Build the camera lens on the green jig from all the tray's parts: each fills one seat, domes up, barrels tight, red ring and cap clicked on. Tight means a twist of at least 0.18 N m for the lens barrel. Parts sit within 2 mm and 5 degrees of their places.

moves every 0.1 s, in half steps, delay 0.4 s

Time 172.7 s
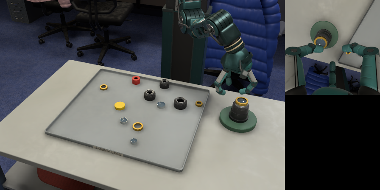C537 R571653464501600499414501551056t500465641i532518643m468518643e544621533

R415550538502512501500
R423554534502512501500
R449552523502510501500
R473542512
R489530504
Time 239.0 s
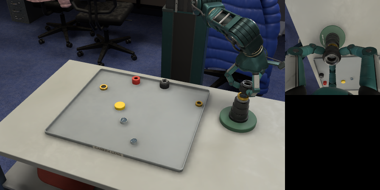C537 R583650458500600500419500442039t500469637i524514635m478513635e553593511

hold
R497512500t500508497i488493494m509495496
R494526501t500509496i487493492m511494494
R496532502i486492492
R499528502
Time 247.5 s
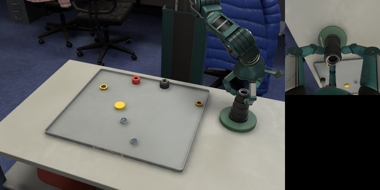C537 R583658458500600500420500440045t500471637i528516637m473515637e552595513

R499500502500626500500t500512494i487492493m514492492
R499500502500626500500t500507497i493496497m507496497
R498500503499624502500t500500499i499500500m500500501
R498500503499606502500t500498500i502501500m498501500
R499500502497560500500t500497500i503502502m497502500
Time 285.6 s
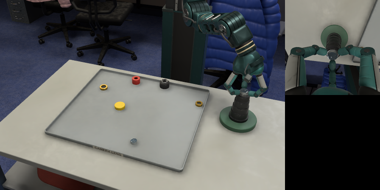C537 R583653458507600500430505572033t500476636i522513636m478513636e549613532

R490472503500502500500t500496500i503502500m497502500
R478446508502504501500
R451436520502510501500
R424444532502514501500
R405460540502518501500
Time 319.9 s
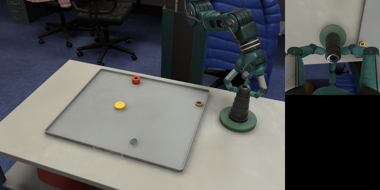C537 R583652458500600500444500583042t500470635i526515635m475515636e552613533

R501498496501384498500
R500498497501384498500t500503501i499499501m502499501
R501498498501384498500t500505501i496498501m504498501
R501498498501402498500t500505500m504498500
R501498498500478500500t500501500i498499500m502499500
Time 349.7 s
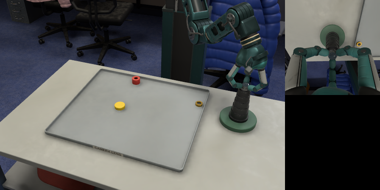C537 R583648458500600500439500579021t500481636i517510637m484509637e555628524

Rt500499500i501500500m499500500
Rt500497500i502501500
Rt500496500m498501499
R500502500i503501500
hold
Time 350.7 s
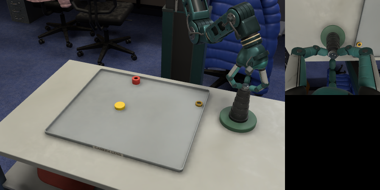C537 R583647458500600500439500579028t500478636i520511637m481511637e555627523

R455462518500504500500t500487506i513508508m486508508
R433490534502506501500t500485513i515509515m485509515
R422518551502506501500t500487513i512507513m488507513
R421536562500508500500i507504508m493504508
R426548569500508500500i503502502
R432552571502508501500
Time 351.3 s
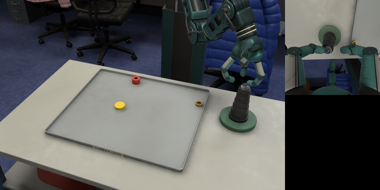C537 R577641460500600500440500580052t500466640i530517642m470517642e553626522

R436556572502508501500t500498500
R442560571502508501500
R448564566502508501500
R456566560502508501500
R471558541500506500500
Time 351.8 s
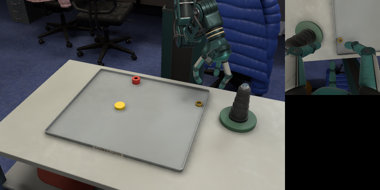C537 R557652477500600499446501584074t500456652i540523652m460523653e543639537

R484546520
R495530506
R499520502
R501510498
R500506500
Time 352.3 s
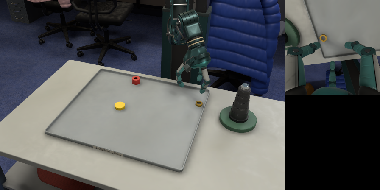C537 R546667491500600499451501587076t500454652i540523652m460523653e537647559

hold
hold
hold
R500518500
R498538499
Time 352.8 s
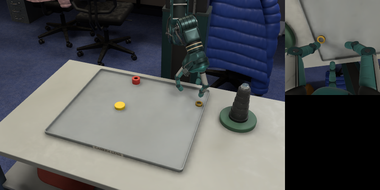C537 R546671491500600500451500587076t500454652i540523652m460523653e537648563

R498546499
R500538500
R500524500
R499508502
R489500504
R481500508
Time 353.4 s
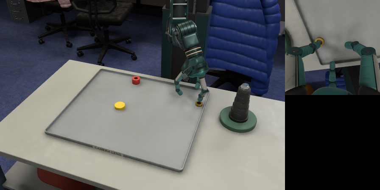C537 R546677491500600500451500587076t500454652i540523652m460523653e537648566

R475500509
R474500510
R476500512
R479500511
R485500506
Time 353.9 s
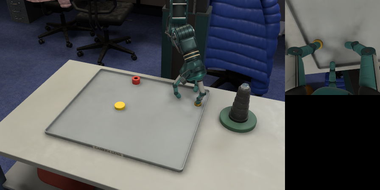C537 R544680492500600500451500587076t500454652i540523652m460523653e536649568

R494498501
R500492500
R501482498t500502500i498499500m503498498
R503460492500502500500t500507493i493496492m508496490
R508444486500506500500t500511488i490494487m510494485
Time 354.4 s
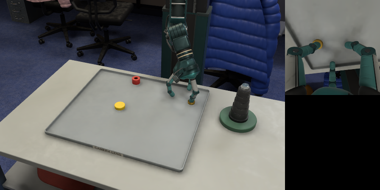C537 R538680495500600500451500587076t500454652i540523652m460523653e536649570

R517456468502512501500t500512486i489494486m510494487
R527484453503516500500t500511491i490494491m509495493
R524516456501514498500i495497496m503498498
R519536469500510500500t500504499m503498499
R509534485499506502500t500503499i497498499m503499499
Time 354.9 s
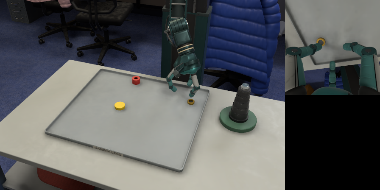C537 R539673493500600499453501588059t500461646i533519646m468518644e535648566

R504522495t500498503
R500512500t500495503i494497498m505497498
R500508500t500501499i499500500m501500500
hold
hold
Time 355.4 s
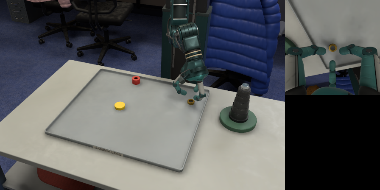C537 R544675484500600501462499593039t500472637i525514637m476514637e537647559

hold
R497516500t500501500
R497530500
R499536502501502498500
R500532500t500503500i498499500m502499500
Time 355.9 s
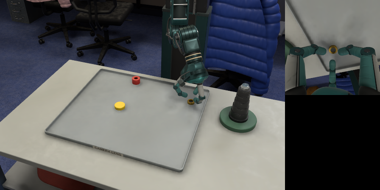C537 R544678484499600500463500593035t500473636i522513636m478513636e537647560

R500522500t500505500i496498500m504498500
R500512500
R499506502t500504500i496498500m504498500
Ri496498500m504498500
Rt500500501i500500501m500500501
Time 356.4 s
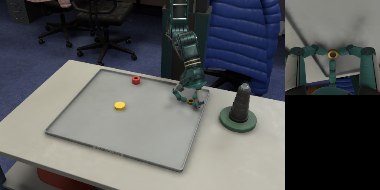C537 R544684484500600501463499593034t500475636i522513636m478513636e537648563

Rt500504497i492496495m508496495
Rt500510492i484491488m516491488
Rt500515489i479488482m522488482
R500500500i480488484
R505478494500498500500m520488484
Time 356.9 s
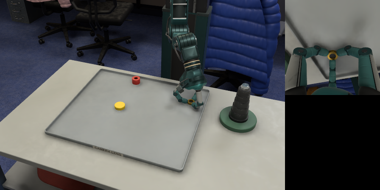C537 R544685484500600500463500593024t500480636i518510636m482510636e537648563

R514450485500496500500
R526426470500492500500
R538418458500490500500
R547418450500488500500
R551420448500488500500
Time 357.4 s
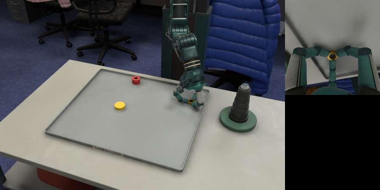C537 R544684484500600500463500593022t500481635i517510635m483510635e537648562

R555422446500488500500
R558424449500488500500
R560426453501488498500
R563426455501488498500
R568426462500486500500
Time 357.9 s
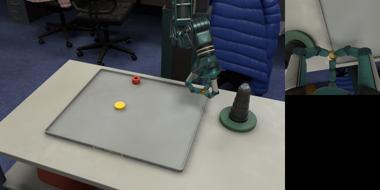C537 R554664473500600500455500589022t500481635i517510635m483510635e540642544

R570430469498486499500
R567446479498486499500
R560468488498488499500
R541498496500492500500
R518520499
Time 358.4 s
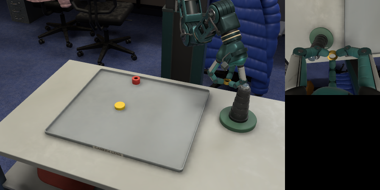C537 R570644461500600500445499584022t500481635i517510635m483510635e549630524

R504524501
R499518502
R500510500
R500506500
hold
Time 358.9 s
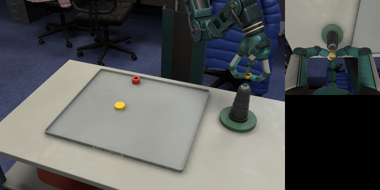C537 R583639458500600500438500579022t500481635i517510635m483510635e556624520

hold
hold
R498510499
R498520499
R498524499
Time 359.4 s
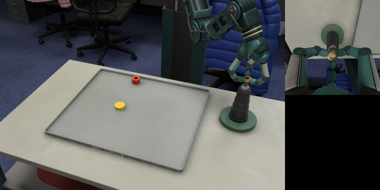C537 R583642458500600500438500579022t500481635i517510635m483510635e556625521

R500522500
R500518500
R500512500t500511493i484490488m516491488
R499506502t500504498i494496497m506496497
Rt500499500i500500501m500500501
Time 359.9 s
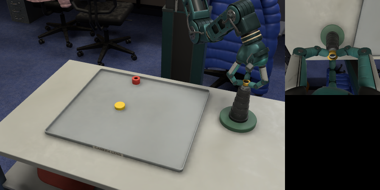C537 R583645458500600500438500579022t500481635i517510635m483510635e555626522

R500504500t500498500i501501500m499501500
Rt500498500i502501500m498501500
Rt500498500i502501500m498501500
Rt500497500i503502500m497502500
Ri502501500
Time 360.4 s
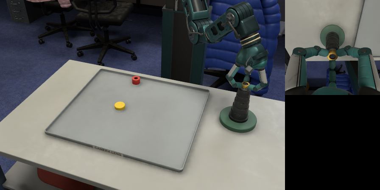C537 R583647458500600500438500579023t500480635i517510636m483510636e555627523

Ri502501500
Rt500499501
Rt500499501
Rm499500501
Ri501500501
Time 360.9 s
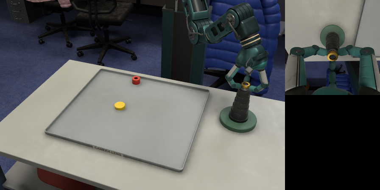C537 R583648458500600500438500579031t500476635i521512636m479512636e555628523

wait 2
R493476502
R481454508500502500500t500497500i502501500m498501500
R451454520500508500500t500496501i504502500m496502500
R421472532500516500500
R404490542500520500500t500498500
R400504546502520501500
R399514551502522501500
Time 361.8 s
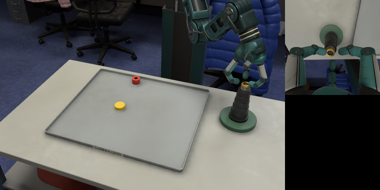C537 R580642459500600500439500579036t500473636i523513637m477513637e554626522

R401520552502524501500
R404524555503524500500
R406526556503524500500
R408528560502526501500
R410528559500526503500
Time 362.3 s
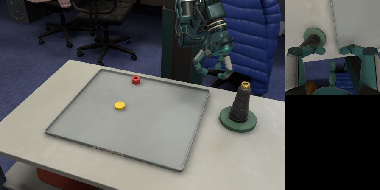C537 R556641470500600499454501589042t500471636i526515637m474515637e544633528

R414530562502528501500
R415530563502528501500
R417532564502530501500
R418534566502532501500
R420538567502534501500
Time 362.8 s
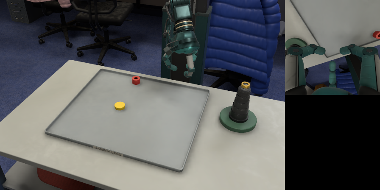C537 R531648485501600499476501597042t500471636i526515637m474515637e533641542

R420538567500534503500
R421540568500536503500
R426544569502536501500
R431550565502536501500
R439552559502532501500
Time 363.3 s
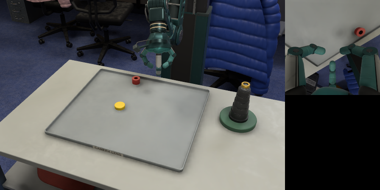C537 R510657502501600500504500600042t500471636i526515637m474515637e529647559

R457548542500524503500
R476540524500514503500
R490528510
R496518502
R498510499
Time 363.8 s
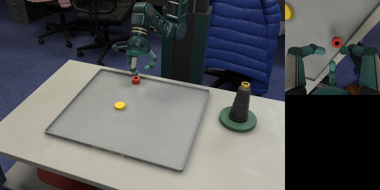C537 R492669519501600500534500594042t500471636i526515637m474515637e533649574

R501506498
hold
hold
hold
R500518500
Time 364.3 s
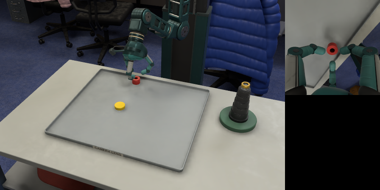C537 R489675521500600500538500592042t500471636i526515637m474515637e537649578

R500534500t500504500i497498500m503498500
R502542501t500506500i495497500m505497500
R502536501
R500522500t500504500i495497500m505497500
Rt500498500i499500500m502499500
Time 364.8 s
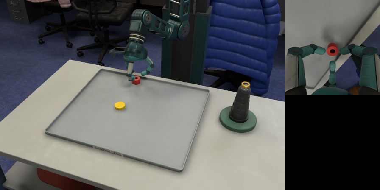C537 R490677521500600500538500593042t500471636i526515637m474515637e537649578

Rt500501498i495497497m505497497
Rt500505496i490494493m509495493
Rt500509495i487492491m513492491
Rt500508496
R501494498i489493493m512493493
R508472493500496500500
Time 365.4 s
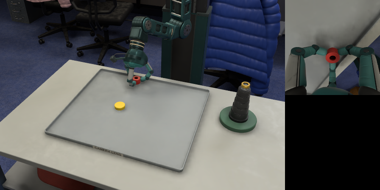C537 R490683521500600500538500593032t500475636i521512637m479512637e540649581

R515446484500490500500
R533428467500482500500t500507496
R549422450500474500500
R562426440501466498500
R568434436501464498500
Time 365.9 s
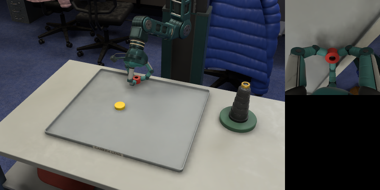C537 R490681520500600500537500593029t500477635i520511635m480511635e539649580

R572440434501464498500
R576444432500464497500
R577450433500466497500
R580452433500466500500
R583454436500468500500
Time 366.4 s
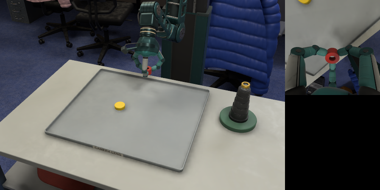C537 R503663508499600500514500599029t500477635i520511635m480511635e531649568

R586456435500468497500
R586460438500470497500
R586460438498470499500
R590464441498472499500
R591464442498474499500
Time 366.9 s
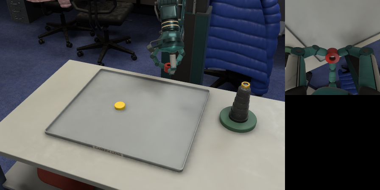C537 R524650491499600500483499599029t500477635i520511635m480511635e530644548

R591468445500474500500
R596470445498474499500
R598474449500476497500
R599478451500478497500
R598488455498478499500
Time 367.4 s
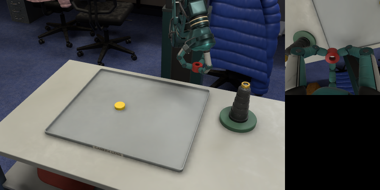C537 R547640475499600500458500591029t500477635i520511635m480511635e538635530

R595498460498480499500
R569514473498486499500
R538526484498492499500
R513528493
R501518498
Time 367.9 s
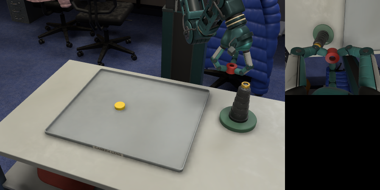C537 R570634463500600501441499581029t500477635i520511635m480511635e551625519

R499510502
R499506502
hold
hold
hold
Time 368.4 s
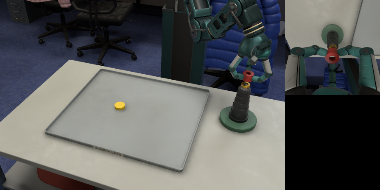C537 R583639458500600500434500575029t500477635i520511635m480511635e556623519

hold
hold
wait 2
R499514502t500512492i483490488m517490488
R497530500t500516489i478488483m522487483
R497536500
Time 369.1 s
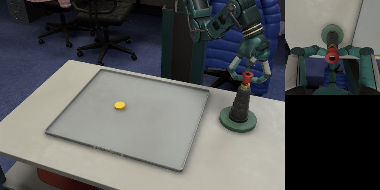C537 R583640458500600500434500575029t500477635i520511635m480511635e555624520

R500532500i478487483m522487483
R500524500
R500514500
R500512500
R500512500
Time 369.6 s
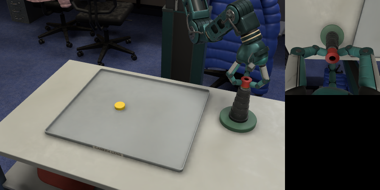C537 R583645458500600500434500575029t500477635i520511635m480511635e555626522

R499516502
R500520500
R500524500
R500528500
hold
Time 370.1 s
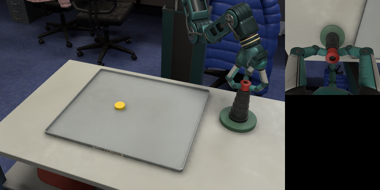C537 R583648458500600499434501575029t500477635i520511635m480511635e554628523

hold
R500518500
R500510500
R500500500
R500494500
